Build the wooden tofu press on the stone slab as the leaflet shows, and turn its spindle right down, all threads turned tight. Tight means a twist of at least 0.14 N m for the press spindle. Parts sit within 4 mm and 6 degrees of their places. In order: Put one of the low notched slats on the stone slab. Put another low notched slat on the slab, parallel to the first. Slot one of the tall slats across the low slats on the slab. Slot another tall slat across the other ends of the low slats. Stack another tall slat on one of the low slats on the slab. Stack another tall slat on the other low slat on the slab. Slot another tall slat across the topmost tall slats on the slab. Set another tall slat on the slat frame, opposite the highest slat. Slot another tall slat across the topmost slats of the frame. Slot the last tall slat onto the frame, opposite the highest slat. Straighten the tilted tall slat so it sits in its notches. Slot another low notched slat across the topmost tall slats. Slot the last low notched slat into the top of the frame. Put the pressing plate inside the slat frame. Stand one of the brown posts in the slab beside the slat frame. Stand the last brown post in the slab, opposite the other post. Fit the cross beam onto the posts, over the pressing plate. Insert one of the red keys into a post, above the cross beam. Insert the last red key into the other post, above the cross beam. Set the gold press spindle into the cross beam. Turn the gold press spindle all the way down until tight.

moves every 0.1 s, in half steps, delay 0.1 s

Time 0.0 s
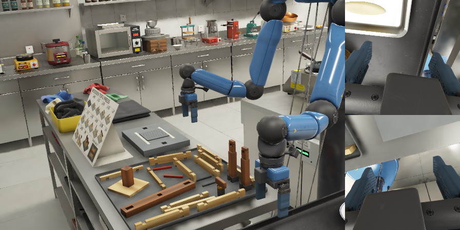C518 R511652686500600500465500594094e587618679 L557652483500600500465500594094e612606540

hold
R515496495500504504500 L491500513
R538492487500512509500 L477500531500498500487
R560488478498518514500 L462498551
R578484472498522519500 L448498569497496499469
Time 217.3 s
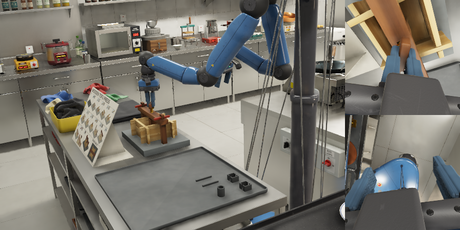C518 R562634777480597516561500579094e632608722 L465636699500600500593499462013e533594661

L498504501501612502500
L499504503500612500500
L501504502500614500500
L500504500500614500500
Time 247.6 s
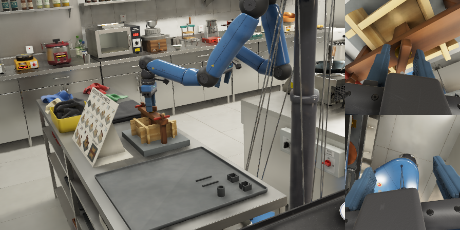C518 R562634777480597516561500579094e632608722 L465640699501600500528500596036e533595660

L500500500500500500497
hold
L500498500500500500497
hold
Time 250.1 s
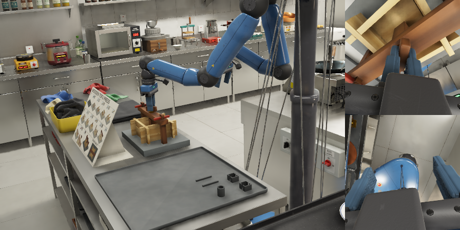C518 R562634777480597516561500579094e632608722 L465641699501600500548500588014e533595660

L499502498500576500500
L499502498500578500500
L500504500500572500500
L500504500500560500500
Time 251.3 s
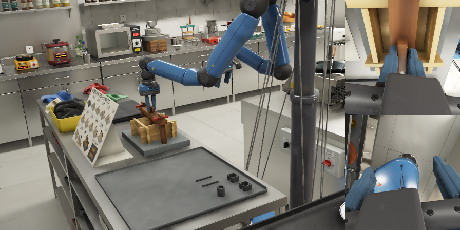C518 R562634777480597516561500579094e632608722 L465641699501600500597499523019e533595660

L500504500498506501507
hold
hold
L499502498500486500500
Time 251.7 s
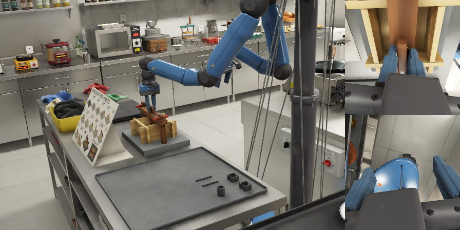C518 R562634777480597516561500579094e632608722 L465641699501600500598500521019e533595660

L499502498500472500500
L500502500500470500500
L500502500500476500507
L500502500500486500507
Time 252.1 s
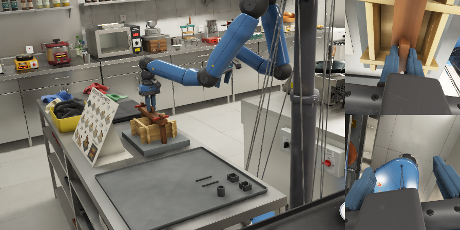C518 R562634777480597516561500579094e632608722 L465641699501600500591499540016e533595660

L500500500500492500516
hold
hold
hold
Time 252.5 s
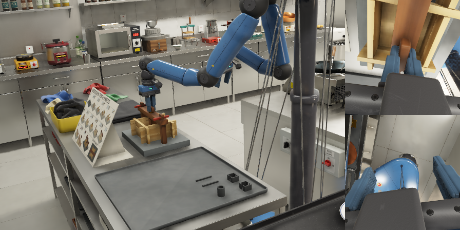C518 R562634777480597516561500579094e632608722 L465641699501600500590499544018e533595660

hold
hold
hold
L500498500
L500494500
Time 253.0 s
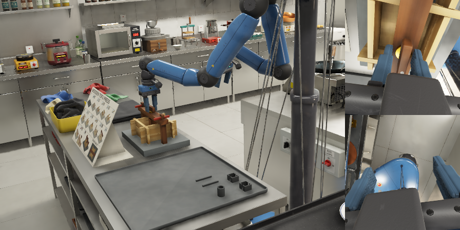C518 R562634777480597516561500579094e632608722 L465641699501600500590499544032e533595660

L500482500
L503470501499498503500
L508462503499488503500
L515460508502476504503
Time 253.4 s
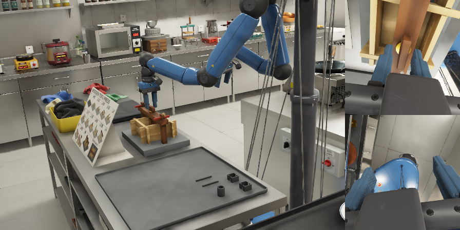C518 R562634777480597516561500579094e632608722 L465635699500600500588501547032e533595661

L526464514502458508500
L537472518503440512505
L546480523506424513500
L552486526509414514500
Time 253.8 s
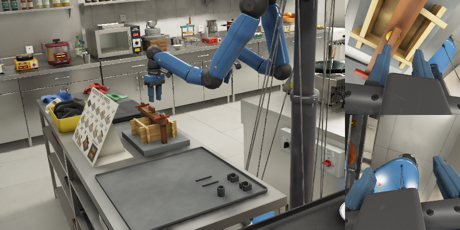C518 R562634777480597516561500579094e632608722 L473629703491600501560505580037e540598661

L555488527511410515500
L555488527516410515503
L555488527518414514500
L551488525518420514500
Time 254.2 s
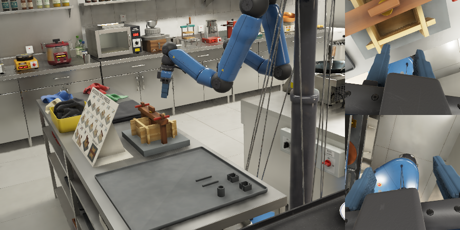C518 R562634777480597516561500579094e632608722 L485626709479598501496498600040e551603660

L541488521516432510500
L532490516515448508500
L518496509509470505500
L505500502
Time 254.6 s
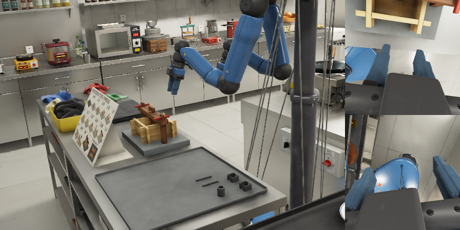C518 R562634777480597516561500579094e632608722 L492624713472596501458487590040e556605659

hold
hold
L485504509
L467510520496500500493
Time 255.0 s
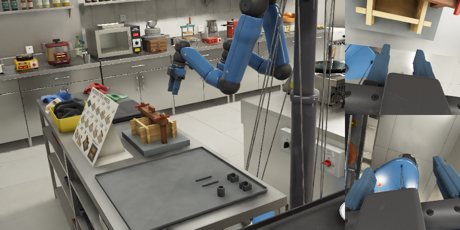C518 R562634777480597516561500579094e632608722 L491625714472596501458487590040e555604660

L448516531493500499500
L433518540491500500487
L424520545489500501500
L420522546489500501500
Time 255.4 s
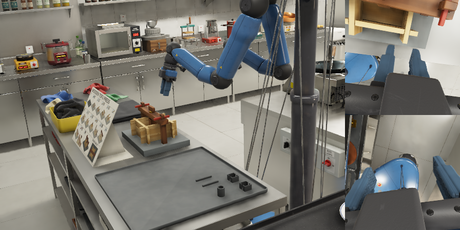C518 R562634777480597516561500579094e632608722 L477629722473596494458494590027e545597670

L426520544492500502500
L434518538492500502500
L449512528
L465508521496502502497
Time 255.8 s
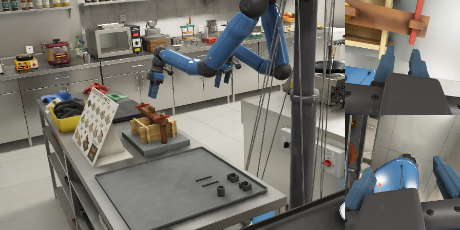C518 R562634777480597516561500579094e632608722 L463633730473595488457499590027e534585680

L483504510
hold
hold
hold
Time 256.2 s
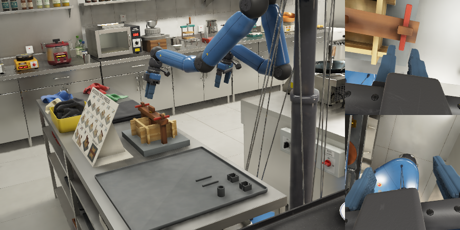C518 R562634777480597516561500579094e632608722 L460634731472595487458500591024e532583682

hold
hold
L497510499
L495522498
L492528497
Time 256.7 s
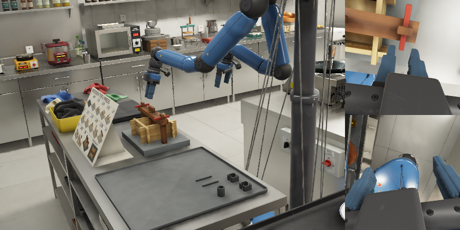C518 R562634777480597516561500579094e632608722 L460635731472595487458500591024e532583682

L492528497
L494524496
L495520498500500500476
L497512499
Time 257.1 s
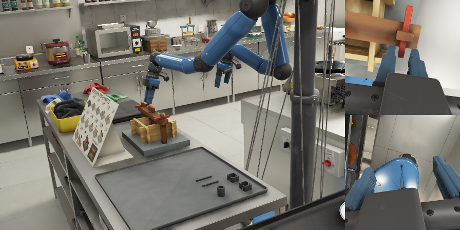C518 R562634777480597516561500579094e632608722 L459641731472595487458500591024e531582682

hold
hold
hold
hold
